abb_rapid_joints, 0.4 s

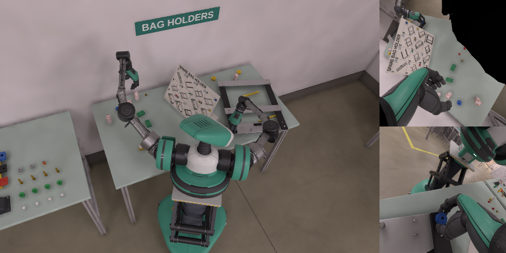R joints 104 39 -107 72 127 -99 -126, 495 -211 45, 0 0 -100, -92 39 0, 24, tips 13 27 124, 25 66 125, 6 67 125, -10 40 60, -21 39 54. L joints 146 55 -116 50 112 -115 -90, 478 516 356, -4 46 -89, -7 89 46, 44, tips 15 -17 125, 21 -76 125, 4 -76 125, -12 -77 122, -27 -79 109. Torso joints 196. Base. Camera -754 53 1652, 60 3 -80, 12 -99 6
T_ROB_R: MoveAbsJ [103.6,38.7,-106.9,71.7,126.7,-98.6,-126.4], vmax, fine, tool0;
T_ROB_R: g_MoveTo 24.2;
T_ROB_R: Set_thumb [13.5,27.1,123.7];
T_ROB_R: Set_index [24.7,65.9,125.1];
T_ROB_R: Set_middle [6.4,66.8,125.0];
T_ROB_R: Set_ring [-9.9,39.8,59.8];
T_ROB_R: Set_little [-21.0,39.5,53.8];
T_ROB_L: MoveAbsJ [145.8,55.2,-116.3,49.6,111.7,-115.3,-89.7], vmax, fine, tool0;
T_ROB_L: g_MoveTo 43.9;
T_ROB_L: Set_thumb [14.9,-17.1,124.7];
T_ROB_L: Set_index [21.1,-75.9,125.3];
T_ROB_L: Set_middle [3.8,-76.1,125.0];
T_ROB_L: Set_ring [-12.3,-76.8,121.8];
T_ROB_L: Set_little [-27.4,-78.9,109.2];
Set_torso [195.9];
Set_base [0.0,0.0,0.0];

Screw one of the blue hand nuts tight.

T_ROB_R: MoveAbsJ [105.2,57.2,-107.3,89.6,130.3,-68.5,-83.7], vmax, fine, tool0;
T_ROB_R: g_MoveTo 9.9;
T_ROB_R: Set_thumb [17.9,47.5,117.3];
T_ROB_R: Set_index [21.7,52.5,121.3];
T_ROB_R: Set_middle [5.8,55.4,120.6];
T_ROB_R: Set_ring [-9.9,40.9,57.0];
T_ROB_R: Set_little [-21.2,40.4,51.4];
T_ROB_L: MoveAbsJ [145.8,55.3,-116.3,49.8,111.7,-115.2,-89.6], vmax, fine, tool0;
